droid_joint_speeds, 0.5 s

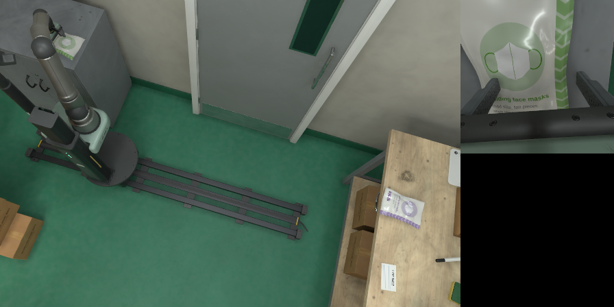R joints -34 15 5 107 -2 58 -46, 403 285 35, 0 0 -100, -100 8 0, 110. Torso joints 411. Base. Camera -561 -907 1828, 33 3 -94, 28 -96 7

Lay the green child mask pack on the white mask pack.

[0.04, 0.12, -0.01, -0.09, -0.01, -0.03, -0.05, 0.00, 0.000, 0.000, 0.000, 0.000]
